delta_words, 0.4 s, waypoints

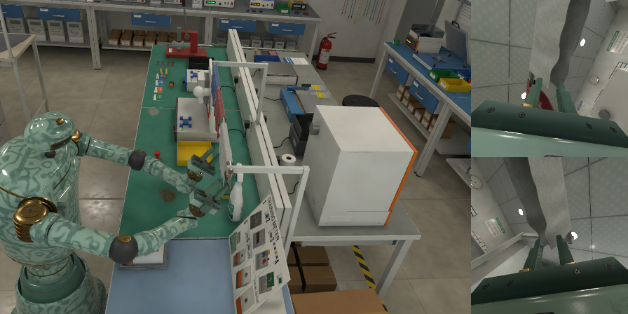R 37 900 1080, 57 -82 6, -81 -57 -11, 27. L 9 904 1286, 57 -82 6, 82 57 9, 29. Base. Camera 2107, 6 58 81, 100 -9 0

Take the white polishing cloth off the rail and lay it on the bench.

R right 9 up 28 away 1 tipaway 0 L right 9 up 29 away 1 tipaway 0 B500500500
